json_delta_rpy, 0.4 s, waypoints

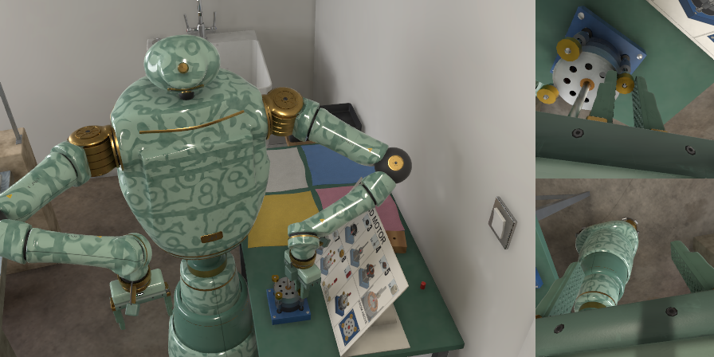R 354 -208 275, 0 1 -100, 1 -100 -1, 98. L 276 207 105, 0 -1 -100, 98 19 0, 19. Base. Camera 1215 -180 1335, -74 23 -63, 32 95 -2

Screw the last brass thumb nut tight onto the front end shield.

{"right": {"position": {"x": -0.2, "y": 0.1, "z": 0.1}}, "left": {"position": {"x": 0.3, "y": 0.0, "z": -0.4}, "rotation": {"roll": 0.0, "pitch": 0.0, "yaw": 0.1}, "grip": 0.28}, "base": {"forward": -0.1, "left": 0.0, "turn_left": 0.0}}
